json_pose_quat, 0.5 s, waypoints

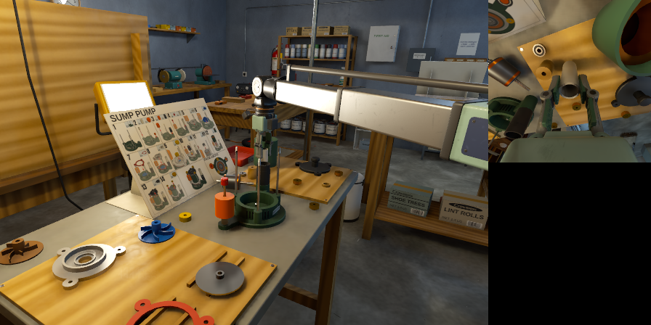R 862 -462 82, 0 0 -100, -25 -97 0, 31. Base. Camera 372 487 406, 49 -81 -32, -86 -52 2
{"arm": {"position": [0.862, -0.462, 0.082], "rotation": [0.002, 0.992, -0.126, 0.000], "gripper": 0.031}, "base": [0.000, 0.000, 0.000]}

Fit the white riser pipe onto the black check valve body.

{"arm": {"position": [0.825, -0.393, 0.171], "gripper": 0.016}}
